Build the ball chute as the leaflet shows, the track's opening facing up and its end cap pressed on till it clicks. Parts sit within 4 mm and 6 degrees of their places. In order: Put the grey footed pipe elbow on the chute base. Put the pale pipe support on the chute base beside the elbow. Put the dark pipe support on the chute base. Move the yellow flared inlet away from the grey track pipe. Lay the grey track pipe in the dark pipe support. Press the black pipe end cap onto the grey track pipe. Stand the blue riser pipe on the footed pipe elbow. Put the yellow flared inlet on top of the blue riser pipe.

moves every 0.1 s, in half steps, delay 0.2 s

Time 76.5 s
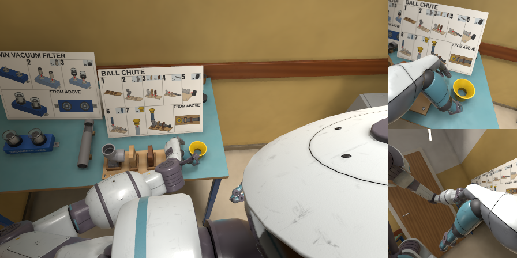C554 R555700315427532439431462562119t521486652i530630654m506630654e668693236 L509739389552577536557500418059t521496654i521388655m509446593e401683284

hold
hold
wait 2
L500502500
L500504500
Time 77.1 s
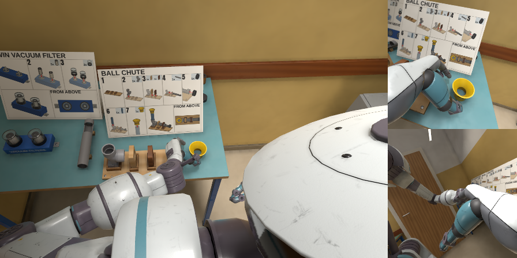C554 R555700315427532439431462562119t521486652i530630654m506630654e668693236 L509739390552577536557500418059t521496654i521388655m509446593e401683284

hold
hold
hold
L514512509500498500500t500498500i500501500
L527524517501496498500t500496500i500503500
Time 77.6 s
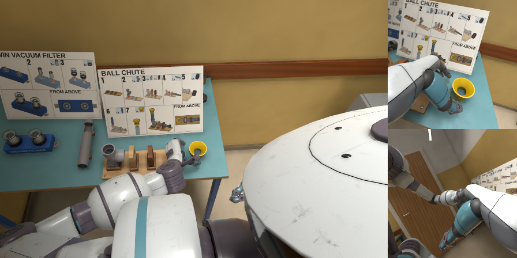C554 R555700315427532439431462562119t521486652i530630654m506630654e668693236 L509739390552577536557500418059t521496654i521388655m509446593e401683284

L530530521e534530518
L525530518t500497500i500503500e527522517
L517526515t500501500i500499500e521518512
L514520509t500495500i500504500m500500499e516514508
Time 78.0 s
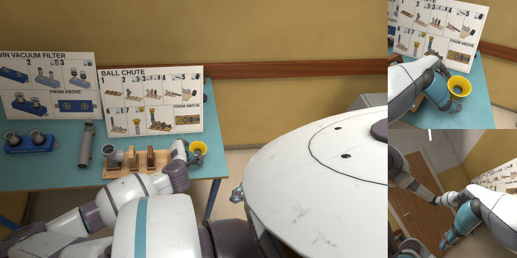C554 R555700315427532439431462562119t521486652i530630654m506630654e668693236 L514744393552577537558500419054t521493654i521390655m509446593e407689287

L505510504t500500499i500499500m500499500
L502506501t499500500
Lt499492500i500507500m500500498
R499500502 Lt499485500i501515500m500501496
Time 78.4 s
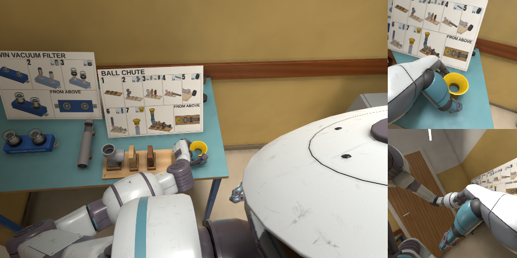C554 R555700315427532439431462562119t521486652i530630654m506630654e668693236 L516747395553576537558500419053t523492653i522391655m509445593e409691288

Lt499484500
Lt499486499i501513499m500500496
Lt498488498i500512498m500500496
Lt498489498i500511498m500500496
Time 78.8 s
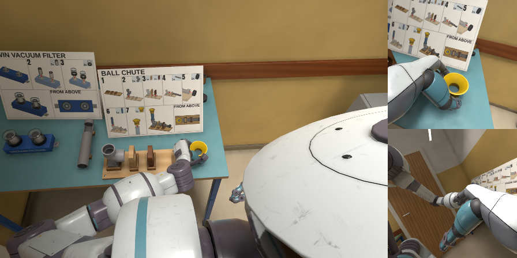C554 R555700315427532439431463562119t521486652i530630654m506630654e668693236 L516747395553576537558500419035t524480654i523403655m509446589e409691288

Lt498490499i500509499m500500496
Lm500500496
Lm500500496
L498500499t498490499i500509499m500500496
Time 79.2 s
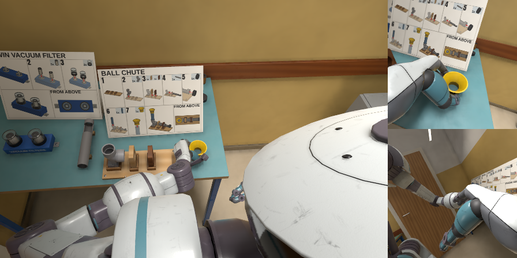C554 R555700315427532439431462562119t521486652i530630654m506630654e668693236 L516747395553576537558500419026t524474653i523409654m509446584e409691288

L498482499500498500500m500499497
L498462499501494498500
L497458501503486495500t500490498i501510498m500499499
L493470501502476490500e513516491
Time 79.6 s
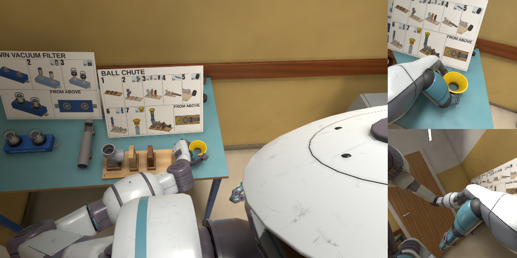C554 R555700315427532439431463562119t521486652i530630654m506630654e668693236 L516745395552576538559499419026t522473653i522409654m509445580e409691288

L488468503504470486500e519520487
L479460508505466485500e520522485
L470450513505464485500e518518489
L464450512504464486500e517516492
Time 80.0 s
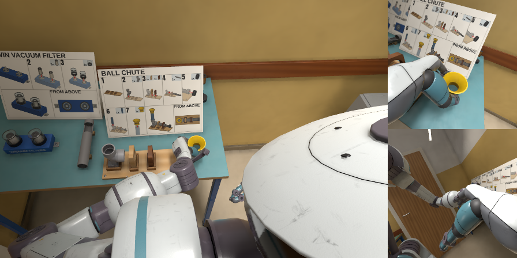C554 R555700315427532439431462562119t521486652i530630654m506630654e668693236 L514736396551571549572496431026t522473653i522410654m509444579e412694285

L455440517504464486500e513512500
L446440517501464487500e510510502
L439434518501464487500t502490498i501510499e508506506
L432430519501464487500e507502510
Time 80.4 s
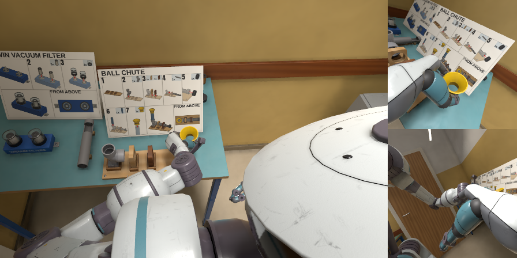C554 R555700315427532439431463562119t521486652i530630654m506630654e668693236 L505724399543565563587488452026t522473653i522409654m509444579e415697284

L425434518499464488500e503498512
L421436518499464488500e501496516
L415436516499464488500e497494516
L410442513498464490500e495492515
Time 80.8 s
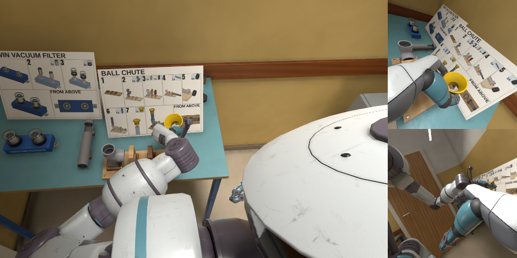C554 R555700315427532439431462562119t521486652i530630654m506630654e668693236 L489710404531561573595479476026t523473653i522409654m509444579e415696286

L407446510497466492500e491488514
L404450506497468492500e487484509
L400462502494470493500e483484503
L397468499494470493500e480484500
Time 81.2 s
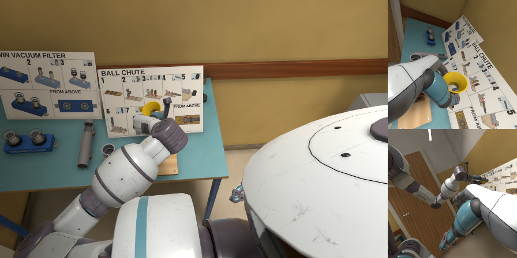C554 R555700315427532439431462562119t521486652i530630654m506630654e668693236 L469698407517560578596472501026t523473653i522409654m509444579e412693288

L393478492494470495500e477482492
L393488488494472495500e474480484
L396496482493476497500e472480474
L396508476492478498500e471480467
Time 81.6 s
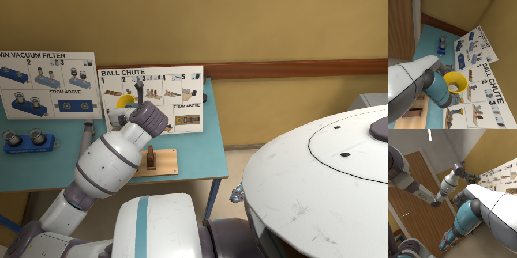C554 R555700315427532439431462562119t521486652i530630654m506630654e668693236 L446692406504563578592467522026t523473653i522409654m509444579e407689286

L399518471494480499500e471478458
L402526468494482499500e471478453
L406536465493484501500e471478449
L409544462494486504500e472478445
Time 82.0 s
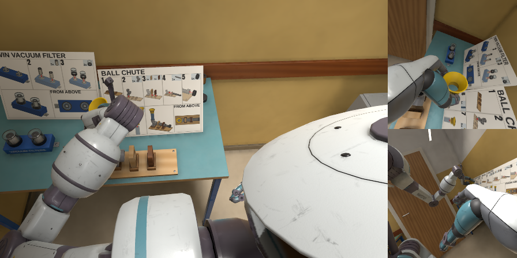C554 R555700315427532439431462562119t521486652i530630654m506630654e668693236 L424694401493567574587467538026t523473653i522409654m509444579e400685276

L412550461493490506500e479480442
L419556460493492506500e500504438
L425562457493494506500e510514436
L429568454494498508500e520522432
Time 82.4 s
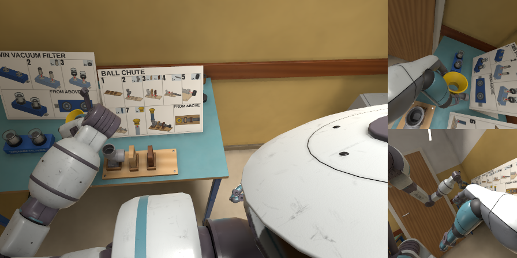C554 R555700315427532439431462562119t521486652i530630654m506630654e668693236 L404704393486570570584471546026t523473653i522409654m509444579e397682264

L431570455495502511500e515512434
L437576455494504513500e505498436
L441582457495512515500e511502433
L444582459494520517500e509496429
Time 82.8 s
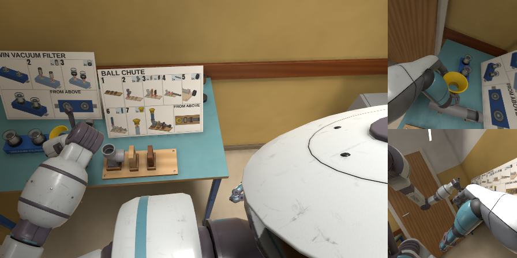C554 R555700315427532439431462562119t521486652i530630654m506630654e668693236 L388719384481572566585478548026t523473653i522409654m509444579e399684249

L455582459493524519500e496480437
L463566470495526520500e486468449
L479554479496524518500e488474468
L488540488496520514500e491482481
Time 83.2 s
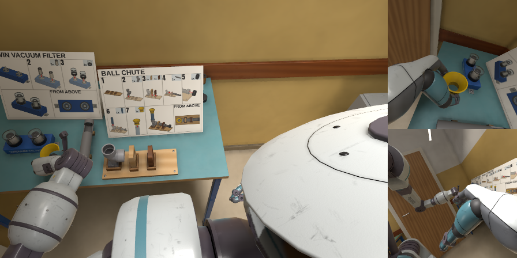C554 R555700315427532439431462562119t521486652i530630654m506630654e668693236 L376736375482573566593491535026t523473653i522409654m509444579e398680237

L496526494498514510500e494488489
L499514497498510508500
L501508498
hold
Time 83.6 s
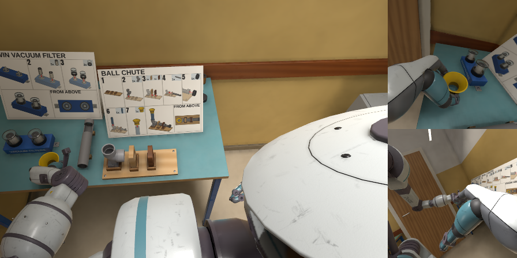C554 R555700315427532439431462562119t521486652i530630654m506630654e668693236 L374744373484573566597501523026t523473653i522409654m509444579e396677234

L500500500
hold
L500500500
hold
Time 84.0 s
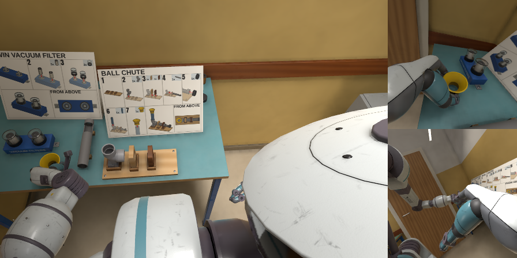C554 R555700315427532439431462562119t521486652i530630654m506630654e668693236 L374745373484573566598502521026t523473653i522409654m509444579e396677234

hold
L500504500
L500506500498500499500
L498508499t499490498
L497506501
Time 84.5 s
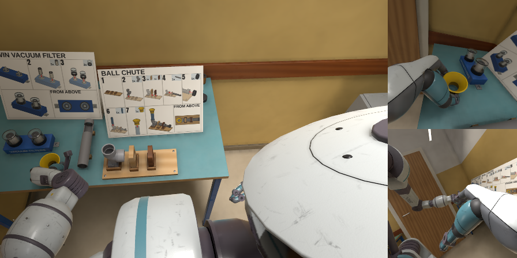C554 R555700315427532439431462562119t521486652i530630654m506630654e668693236 L374746373484573566598502521026t523473653i522409654m509444579e397677234

L500508500497500501500
L500506500
L500504500498500499500
L500496500500500500500
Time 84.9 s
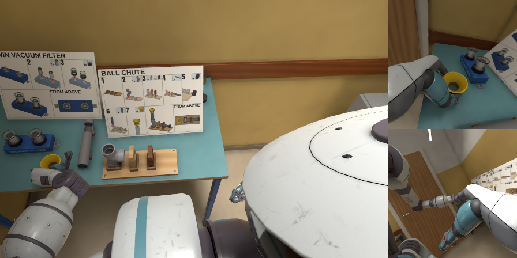C554 R555700315427532439431462562119t521486652i530630654m506630654e668693236 L374747373484574565598502521026t522473653i522409654m509444579e397678235

L499494502502500501500
hold
hold
hold
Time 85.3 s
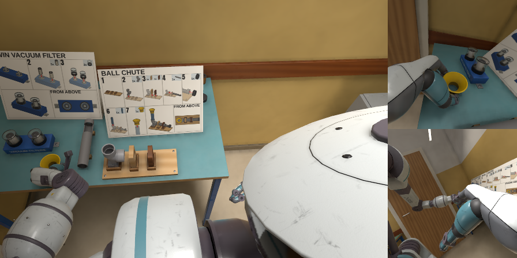C554 R555700315427532439431462562119t521486652i530630654m506630654e668693236 L374746373484574565598502521026t522473653i522409655m509444579e397678234

hold
L500498500t501494499i501506499
L499496502t500499500i500501500
Lt500501500i500499500
hold
Lt500501500i500499500
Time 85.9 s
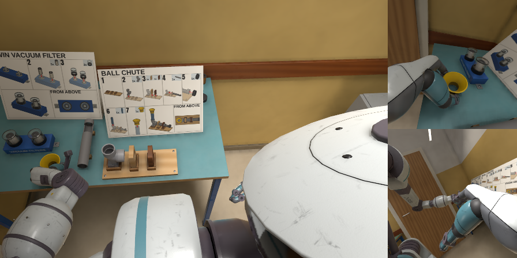C554 R555700315427532439431462562119t521486652i530630654m506630654e668693236 L374746373484574565598502521028t522474653i522408655m509444579e397678234

Lt500501500i500499500
Lt500504500i500496500
Lt500509500i500493500m500501506
Lt500512500i500490500m500500507
Lt499510500i500492500m500500507
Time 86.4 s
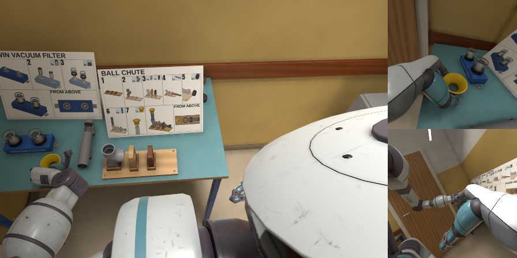C554 R555700315427532439431462562119t521486652i530630654m506630654e668693236 L374746373484574565598502521031t522477653i522405655m509444579e397678234

Lm500500507
Lm500501506
Lm500501505
Lt500501500m500500503
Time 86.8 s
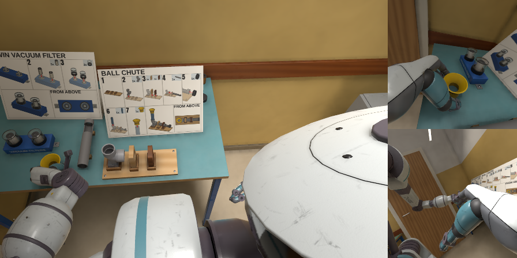C554 R555700315427532439431462562119t521486652i530630654m506630654e668693236 L374746373484574565598502521046t521487653i522396655m509445589e397678234

hold
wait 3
L501502498
L502504496
hold
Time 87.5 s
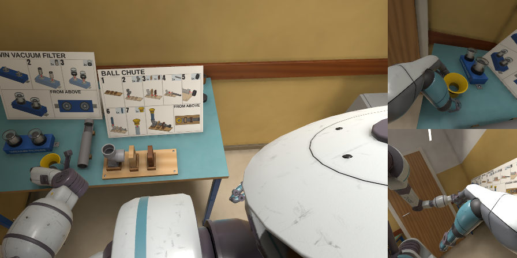C554 R555700315427532439431462562119t521486652i530630654m506630654e668693236 L374746373484574565598502521047t521489653i522396655m509446593e397678234

hold
hold
L505484485
L510466469
L516450457e479454459
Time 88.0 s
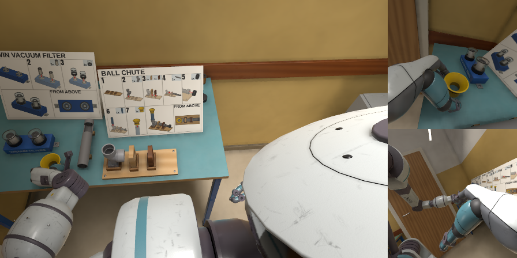C554 R555700315427532439431463562119t521486652i530630654m506630654e668693236 L374746372484574565598502521047t521489653i522396655m509446593e397677233

L517446455500502500500e476446460
L511464472e485464475
L503488493500500500500e494488493
hold
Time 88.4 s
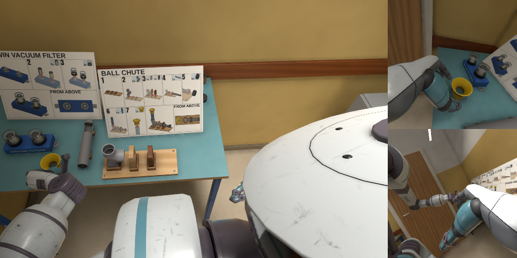C554 R555700315427532439431462562119t521486652i530630654m506630654e668693236 L377735364485574566598502520047t521489653i522396655m509446593e393668225

hold
hold
L501500498
L499500497
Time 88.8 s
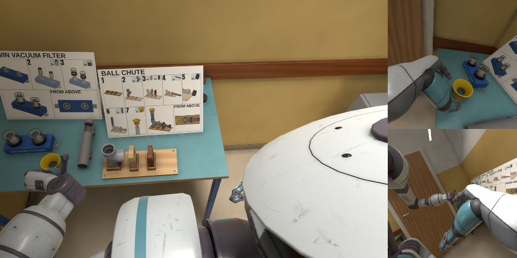C554 R555700315427532439431463562119t521486652i530630654m506630654e668693236 L377735364485574566598502521047t521489653i522396655m509446593e392668226

L499500497
hold
hold
Li500499500
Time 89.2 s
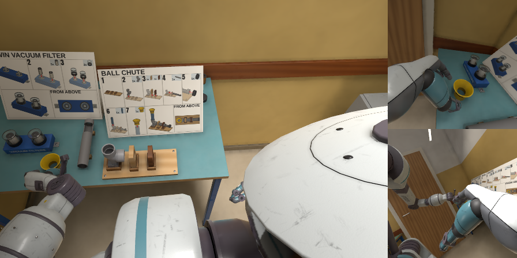C554 R555700315427532439431462562119t521486652i530630654m506630654e668693236 L377735363485574566598502521047t521489653i522396655m509446593e393668225

Lt500503501i501496501m500500506
Lt500510501i503489501m499496524
Lt500517500i506480500m497471550
Lt500520498i507480498m497434554
Lt500516498m498437537
Li503494499m500456512
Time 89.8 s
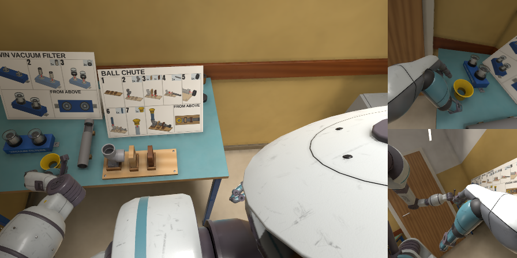C554 R555700315427532439431462562119t521486652i530630654m506630654e668693236 L377735363485574566598502521074t521501654i526379656m506433631e392668225

Lm501478500
hold
hold
L520472524497504497500t500498501i500502501m500503500
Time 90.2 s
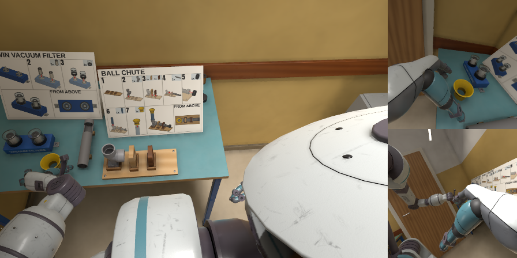C554 R555700315427532439431462562119t521486652i530630654m506630654e668693236 L377735363485574566598502521119t521514652i530371654m506374655e393668225

L540446552493506492500t500495501i500505500m500508500e481494546
L550440572487508490500t500492501i500508500m500511500e478498571
L549456580483508485500t500490501i500510500m500511500e488516583
L540468589482508481500t500488501i500510500m500511500e519558584
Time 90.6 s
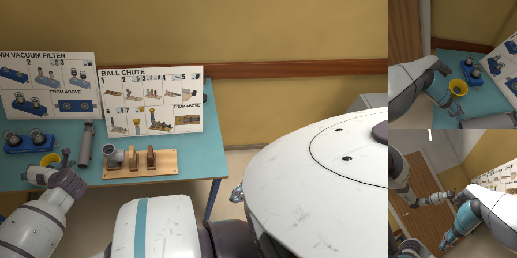C554 R555700315427532439431462562119t521486652i530630654m506630654e668693236 L383728370489576564598499518115t521511652i530376655m506376654e390667234

L534484593481510478500i500510500m500511500e546588592
L523498592482510476500i500511500m500511500e540570598
L512512587482508476500t500498498i500511500m500511500
L505522571486508483500t500496499i500505500m500505500
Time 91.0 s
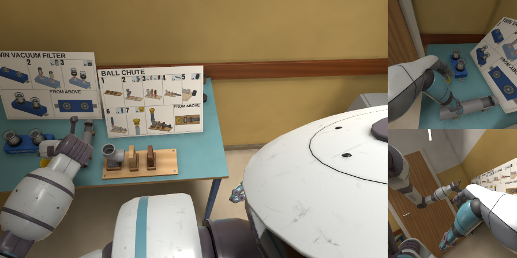C554 R555700315427532439431463562119t521486652i530630654m506630654e668693236 L392723389504585553598487512088t521498655i530389655m506389654e396681254

L502530552489506486500t500492499i500505500m500504500
L503530532492504490500t500490500
L502524519496502494500t500499500
L500514509499500497500t500496500i500505500m500503500
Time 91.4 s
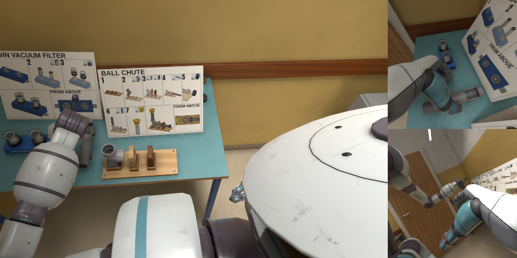C554 R555700315427532439431463562119t521486652i530630654m506630654e668693236 L394729403518589543597476510074t521492653i530397655m506397654e400685269

Li500501500m500501500
Lt500498500
Lt500497500i500498500
hold
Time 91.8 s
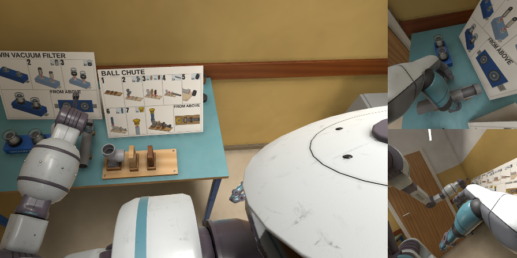C554 R555700315427532439431462562119t521486652i530630654m506630654e668693236 L395731404520589541596474509067t521487653i530400655m506399654e401686270

Li500499500
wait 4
L499502502
hold
hold
hold
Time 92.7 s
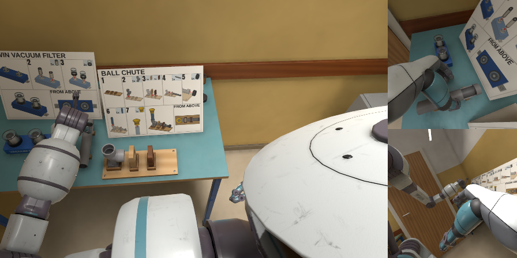C554 R555700315427532439431462562119t521486652i530630654m506630654e668693236 L394731405520589541596474510066t521485653i530399655m506399654e401686270

L504514506t500496500i500503500m500503500
L507528514t500498500i500501500m500501500
L510536520t500494500i500504500m500502500
L508534521t500498500i500502500m500502500e511510518
L508532517500500500500m500501500
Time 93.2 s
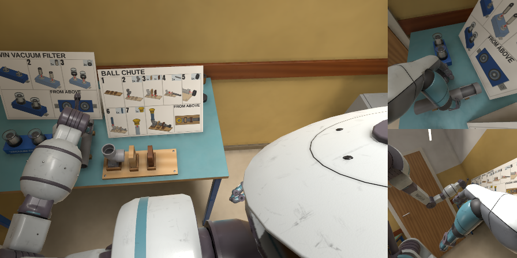C554 R555700315427532439431463562119t521486652i530630654m506630654e668693236 L395735406520589541596474510062t521483653i530401655m506401654e403688273

L506530511t500495500i500504500m500503500
L506522511t500501500i500501500m499500500
L503516508t500496500i500503500m500502500
L503508503t500502500i500499500
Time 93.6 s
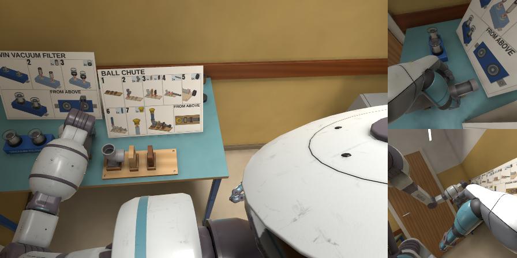C554 R555700315427532439431462562119t521486652i530630654m506630654e668693236 L397742410520589541596474509055t522479653i530404655m506403654e406690275

L502504501t500501500
hold
Lm499499501
Lt500498500i500502500m499501501
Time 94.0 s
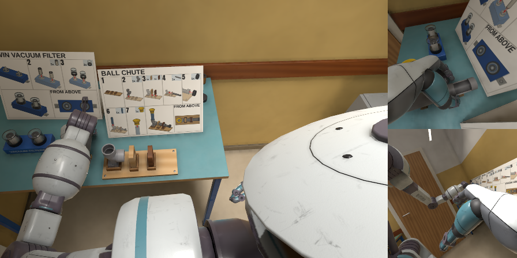C554 R555700315427532439431462562119t521486652i530630654m506630654e668693236 L397743411520589541596474510056t521480653i530404655m506404654e406691276

Lt500495500i500505500m499504500
Li500505500m500505500
Lt500495500i500505500m500505500
Lt500496500i500505500m500504500
Lt500496500i500505500m500504500
Lt500501500i500505500m500505500
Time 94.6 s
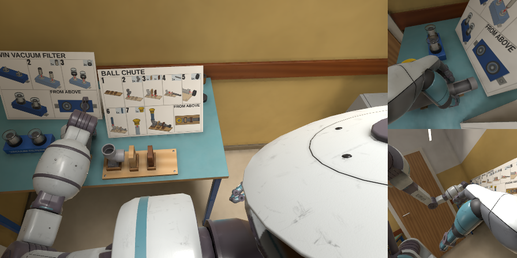C554 R555700315427532439431463562119t521486652i530630654m506630654e668693236 L397744411520589541596474510045t522475653i530410655m506410654e406691276

Li500505500m500504500
Li501500500m500504500
Li500499500m500504500
Lm500504500
